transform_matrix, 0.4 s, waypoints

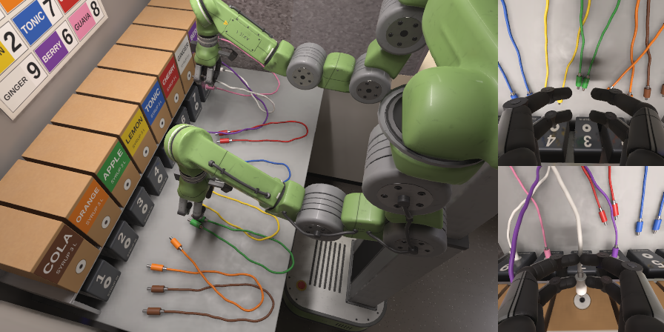R 595 -231 1041, 14 0 -99, -1 100 0, 0, tips 18 -9 131, 18 6 130, -18 13 130, -18 -15 131. L 480 180 997, 10 0 -99, 0 100 0, 24, tips 18 20 131, 18 -20 131, -18 -20 131, -18 20 131. Base. Camera 221 503 1721, 19 -53 -83, -96 -27 -4
right matrix: -0.991 -0.009 0.136 0.595 -0.008 1.000 0.002 -0.231 -0.136 0.001 -0.991 1.041; gripper: 0.000; thumb: 0.018 -0.009 0.131; index: 0.018 0.006 0.130; middle: -0.018 0.013 0.130; ring: -0.018 -0.015 0.131
left matrix: -0.995 0.004 0.103 0.480 0.003 1.000 -0.005 0.180 -0.103 -0.004 -0.995 0.997; gripper: 0.024; thumb: 0.018 0.020 0.131; index: 0.018 -0.020 0.131; middle: -0.018 -0.020 0.131; ring: -0.018 0.020 0.131
base: 0.000 0.000 0.000

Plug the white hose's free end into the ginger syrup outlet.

right matrix: -0.994 -0.009 0.110 0.602 -0.009 1.000 -0.002 -0.230 -0.110 -0.003 -0.994 1.044; thumb: 0.018 0.011 0.115; index: 0.018 -0.022 0.107; middle: -0.018 -0.015 0.109; ring: -0.018 0.015 0.108
left matrix: -0.995 0.012 0.101 0.480 0.012 1.000 -0.005 0.180 -0.101 -0.003 -0.995 0.998; gripper: 0.025; thumb: 0.018 0.022 0.131; index: 0.018 -0.019 0.130; middle: -0.018 -0.019 0.130; ring: -0.018 0.019 0.130
